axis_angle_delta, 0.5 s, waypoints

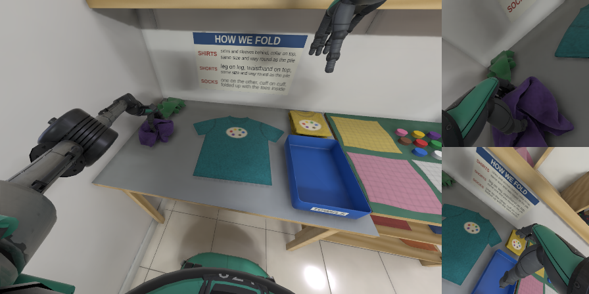R 537 -161 437, 0 0 -100, 100 0 0, 96, tips 15 -12 123, 21 106 124, 4 106 125, -13 107 122, -28 104 102. L 681 450 49, -1 -1 -100, -100 3 1, 63, tips 15 -8 124, 21 -85 125, 4 -86 125, -12 -85 121, -28 -86 109. Base. Head 9 43. Camera 119 13 555, 66 11 -74, 15 -99 -1

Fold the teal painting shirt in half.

right position: 0.0 0.0 0.0
left position: -0.6 -0.2 1.8; rotation: 0.13 -0.82 0.56 0.8; gripper: 6.0; thumb: 0.0 -0.1 0.0; index: 0.0 0.1 0.1; middle: 0.0 0.0 0.0; ring: 0.0 -0.1 0.0; little: 0.0 -0.1 0.0
base: 0.0 0.0 0.0
head: -0.1 0.0
